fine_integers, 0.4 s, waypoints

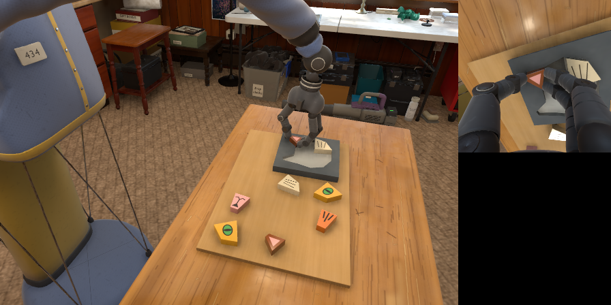R 782 260 824, -11 4 -99, 94 -33 -12, 29, tips 0 -26 177, 15 26 178, -15 26 178. Base. Camera 832 -646 1393, -24 78 -58, 96 29 0
78217,26037,82363,-24835,-17643,1069,2917,0,-2563,17666,1517,2600,17807,-1517,2608,17803,0,0,0

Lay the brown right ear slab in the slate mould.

78223,26091,82127,-24834,-17651,1082,1412,0,-1967,17468,1517,2090,17697,-1517,2198,17696,3,-3,1
